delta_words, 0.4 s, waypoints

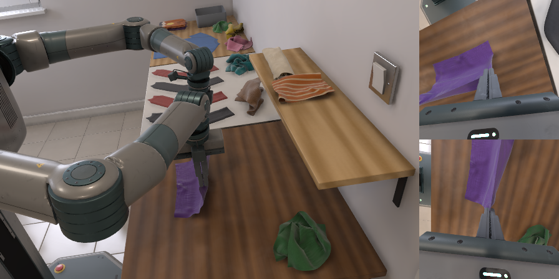R -87 624 716, -2 99 15, 100 1 9, 2. L -110 623 961, -14 99 3, 17 0 99, 2. Base. Camera 1528, -6 56 82, 99 11 0

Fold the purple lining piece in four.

R right 35 down 31 away 3 tipaway 0 close 1 L right 35 down 30 away 3 tipaway 0 open 3 B500500500
